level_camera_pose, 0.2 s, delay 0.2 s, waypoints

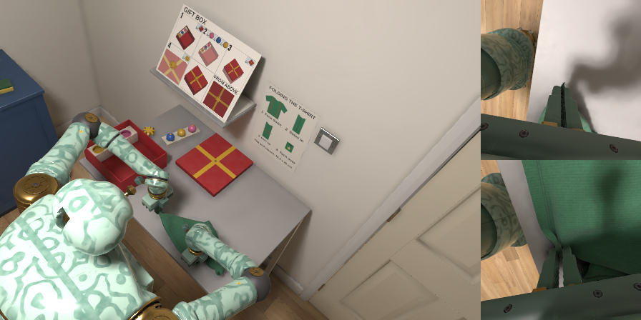R 39 1303 545, 0 100 1, 66 -1 75, 8. L -124 1230 713, 0 100 -1, 66 1 75, 3. Base. Camera 2097, 13 77 63, 99 -16 0
R510826386500600501566499575008 L469808428500600499566501575003 B500500500

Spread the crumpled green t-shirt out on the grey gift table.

R510826386499600501566500575003 L469808428499600499567501574003
